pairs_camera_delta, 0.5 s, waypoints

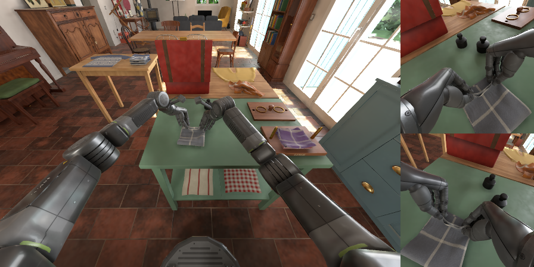R 5 -32 723, -40 73 55, 5 -59 81, 0, tips 14 39 125, 20 52 126, 4 50 126, -13 47 122, -28 48 109. L -72 -43 733, 32 83 46, -31 55 -77, 0, tips 15 -38 125, 22 -47 125, 5 -47 126, -13 -47 122, -28 -49 110. Base. Head 0 40. Camera 528, 0 -70 -71

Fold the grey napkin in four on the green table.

R: position x=+0 y=+0 z=+0 grip=+44 thumb thumb_x=+1 thumb_y=-23 thumb_z=-1 index index_x=+1 index_y=+24 index_z=-1 middle middle_x=+0 middle_y=+26 middle_z=-1 ring ring_x=+0 ring_y=+29 ring_z=+0 little little_x=+0 little_y=+29 little_z=+0 | L: position x=+0 y=+0 z=+0 grip=+45 thumb thumb_x=-1 thumb_y=+21 thumb_z=-1 index index_x=-1 index_y=-30 index_z=+1 middle middle_x=-1 middle_y=-28 middle_z=-1 ring ring_x=+0 ring_y=-30 ring_z=+0 little little_x=+0 little_y=-27 little_z=+0 | base forward=+0 left=+0 turn_left=+0.0
